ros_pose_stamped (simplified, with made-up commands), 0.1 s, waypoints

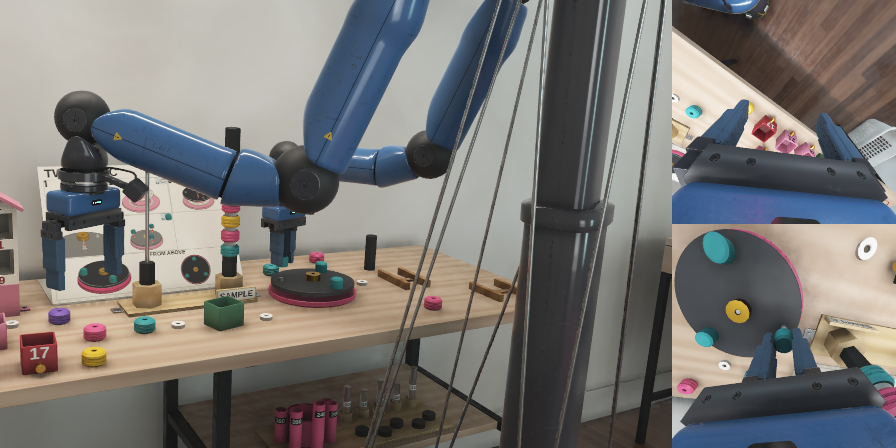R 518 -154 846, 0 0 -100, 14 99 0, 25. L 449 454 958, 0 0 -100, 0 100 0, 94. Base. Camera -376 1167 1273, 49 -85 -21, -86 -51 6
right_pose: {position: {x: 0.5177, y: -0.1537, z: 0.8465}, orientation: {x: -0.068, y: -0.998, z: -0.001, w: 0.000}}
right_gripper: {position: 0.0252}
left_pose: {position: {x: 0.4490, y: 0.4537, z: 0.9583}, orientation: {x: 0.000, y: -1.000, z: 0.000, w: 0.000}}
left_gripper: {position: 0.0940}
base: {forward: 0.0000, left: 0.0000, turn_left: 0.000}

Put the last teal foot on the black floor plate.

right_pose: {position: {x: 0.5178, y: -0.1534, z: 0.8119}, orientation: {x: -0.070, y: -0.998, z: -0.001, w: 0.002}}
right_gripper: {position: 0.0152}
left_pose: {position: {x: 0.4488, y: 0.4536, z: 0.9587}, orientation: {x: 0.000, y: -1.000, z: 0.000, w: 0.000}}
base: {forward: -0.0001, left: 0.0002, turn_left: 0.001}
